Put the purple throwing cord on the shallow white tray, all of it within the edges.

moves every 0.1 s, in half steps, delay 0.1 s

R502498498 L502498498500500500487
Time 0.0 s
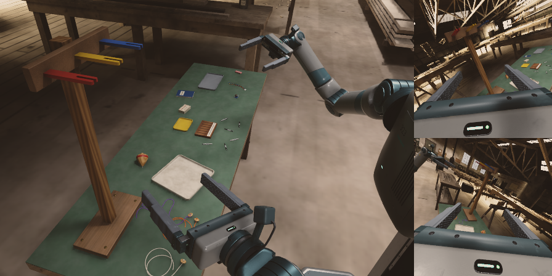C537 R543613526423507437438470572128e648662529 L484609351440507579579522558128e563676272

L505512510500496496500
L509536529497490490477
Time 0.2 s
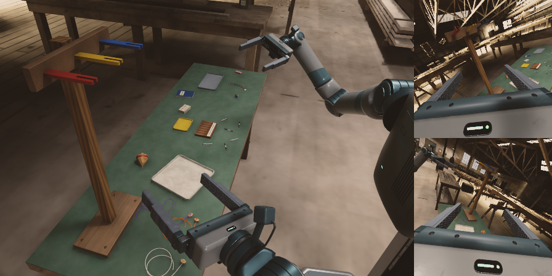C537 R543613526423507437438470572128e648662529 L484609351439507579578522558115e563676272

L513566553494484482500
L517590573491478475489
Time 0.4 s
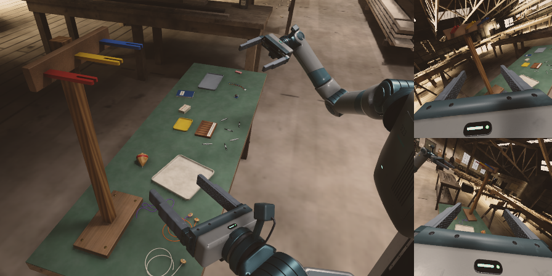C537 R543613526423507437438470572128e648662529 L484613354437510577577520560104e563677273

L518602583489476471500
L521610588489474469489
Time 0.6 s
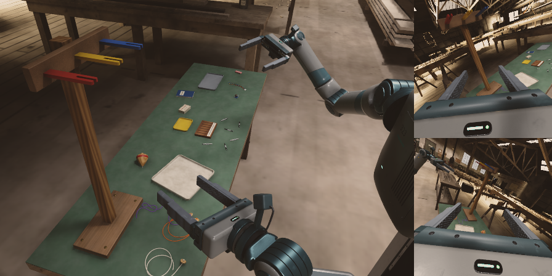C537 R543613526423507437438470572128e648662529 L486620360434516573575516564093e563680277

L519612589489474469500e503546610
R502496496 L519614587489472469489
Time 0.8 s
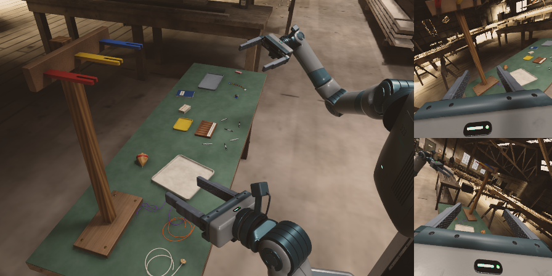C537 R543613526423507437438470572128e648662529 L487630368430524568571512569082e563683285

L519614587489472469500
L519614585489472469489
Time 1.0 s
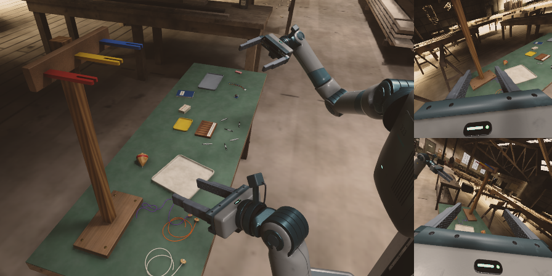C537 R543613526423507437438470572128e648662529 L488639375428533561567508574071e564687294

L518606577491476471500
L515586565492480477500e483492528
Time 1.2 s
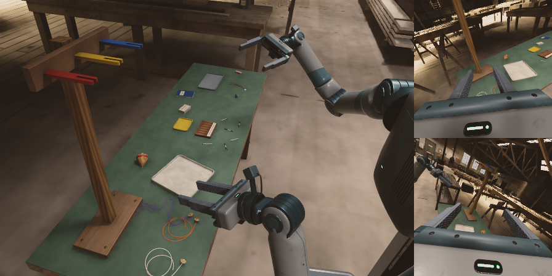C537 R543613526423507437438470572128e648662529 L489649382427541554561505579060e565691304

L513568553494484481500e434438440
L508560543494486482489e392386388
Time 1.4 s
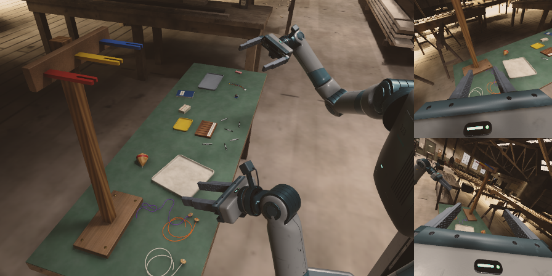C537 R543613526423507437438470572128e648662529 L491656388427547549557503582060e566692310

L508570539494486481500e379360398
L506584544494484477500e390368445
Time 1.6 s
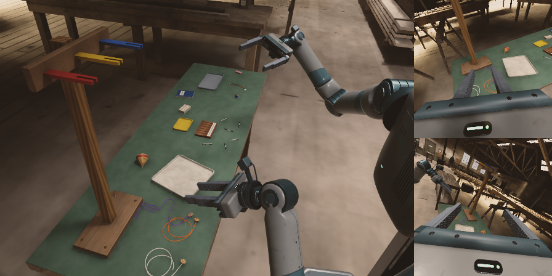C537 R543613526423507437438470572128e648662529 L491661392427551545553501585049e558685302

L509594551491480475489e412398501
L508606561491478473500e439440552
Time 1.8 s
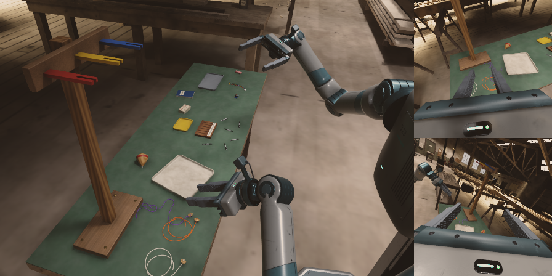C537 R543613526423507437438470572128e648662529 L492668396428556541549500587038e549674295

L509614567489476471493e465476588
L507620572489476469500e474488603
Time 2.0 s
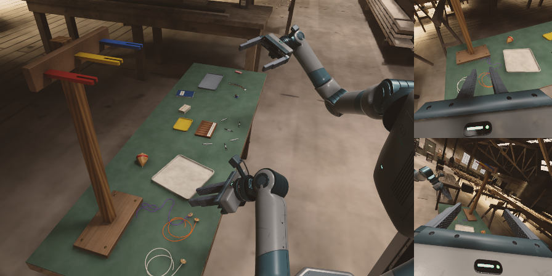C537 R543613526423507437438470572128e648662529 L492677402429562534543499590031e543668298

L507622572489474467500e471476606
L505624570489474467500e464458604
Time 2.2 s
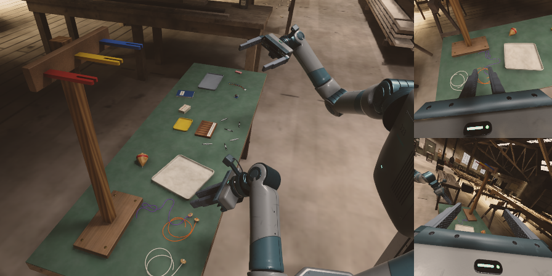C537 R543613526423507437438470572128e648662529 L492687408433569527536498593031e541667306

L503624568491474469500e462446604
L500616560491476471500e476458601
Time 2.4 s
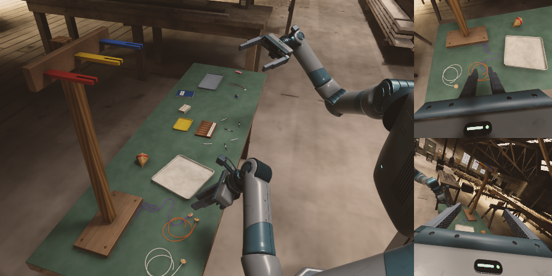C537 R543613526423507437438470572128e648662529 L493697414438576520529498596031e538664315

L497606553491478473500e488468596
L496586541494482477500e494476581
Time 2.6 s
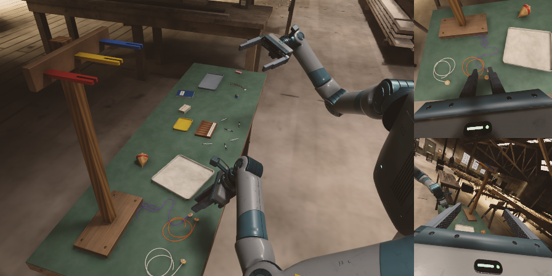C537 R543613526423507437438470572128e648662529 L492707419443581513522499598031e535660323

L497562528496486482500e498484562
L500536516
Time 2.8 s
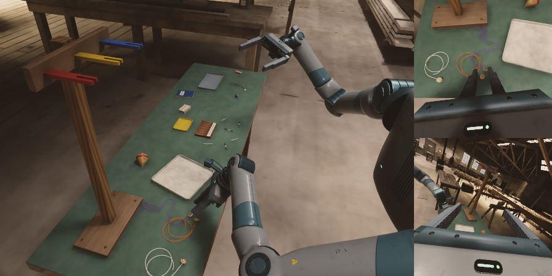C537 R543613526423507437438470572128e648662529 L492715423448585509516500599031e535658331

hold
hold
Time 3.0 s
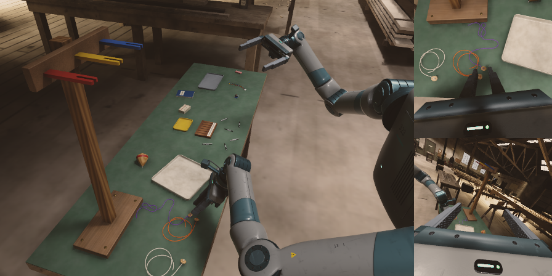C537 R543613526423507437438470572128e648662529 L491718424450587507514500599031e535657334

hold
hold
hold
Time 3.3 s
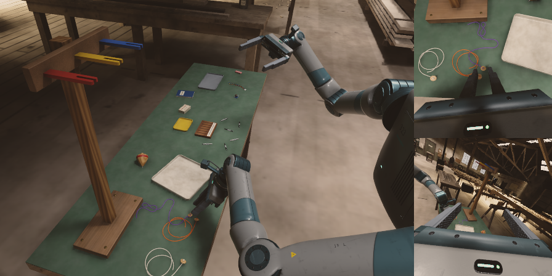C537 R543613526423507437438470572128e648662529 L491718424451587507514500599031e535657335

hold
L502496496
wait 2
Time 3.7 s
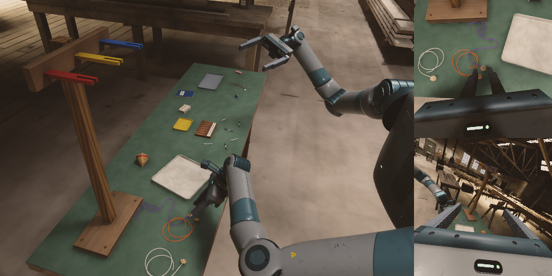C537 R543613526423507437438470572128e648662529 L492718424451587507514500599031e535657335

hold
L500500498
L492512499498500500500
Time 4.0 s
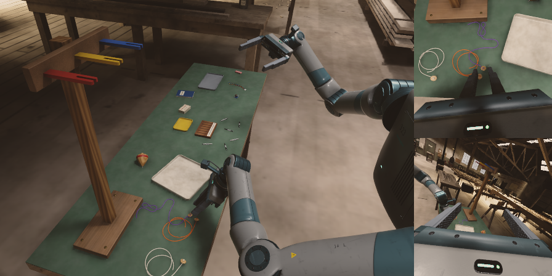C537 R543613526423507437438470572128e648662529 L492718424451587507514500599031e535657334

L484526502
L478536502
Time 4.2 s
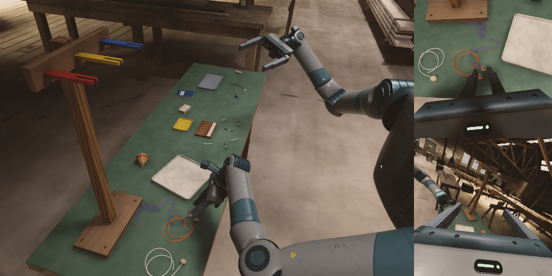C537 R543613526423507437438470572128e648662529 L491718424451587507514500599031e535657335

L476538504
L480534502
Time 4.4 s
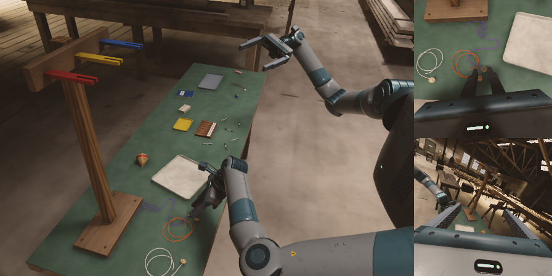C537 R543613526423507437438470572128e648662529 L489722424451587506514501599031e536658336

L484526502
L490516499
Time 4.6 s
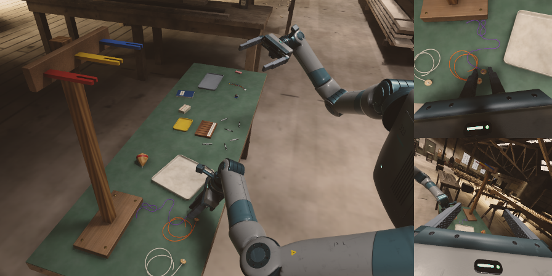C537 R543613526423507437438470572128e648662529 L487725425451587506514501599031e536659337

L494508499
hold
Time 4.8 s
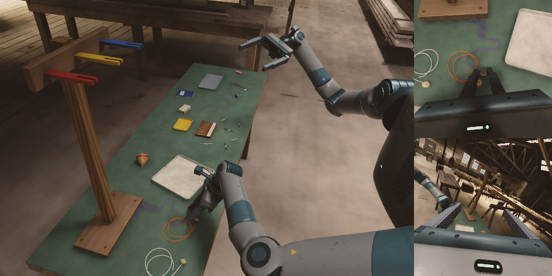C537 R543613526423507437438470572128e648662529 L486727425451587506514501599031e537659337

L500500500
hold
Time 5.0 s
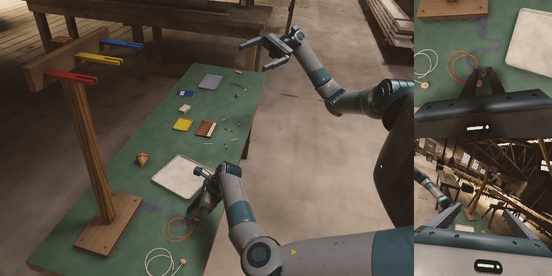C537 R543613526423507437438470572128e648662529 L486727425451587506514501599031e537660338

L502498498500500502469
L502498498
